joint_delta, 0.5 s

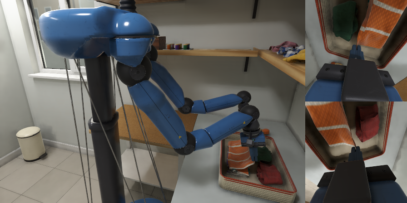R joints -21 25 87 -8 -101 -56, 593 -54 911, 22 -6 -97, 94 -27 23, 2. L joints -2 31 76 3 -94 -104, 660 187 902, 22 -6 -97, -94 27 -23, 3. Torso joints 692. Base. Camera 181 -796 1460, -7 94 -35, 100 7 -2

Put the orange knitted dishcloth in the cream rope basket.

R496501480503506507498 L504496486499507496503 B500500500
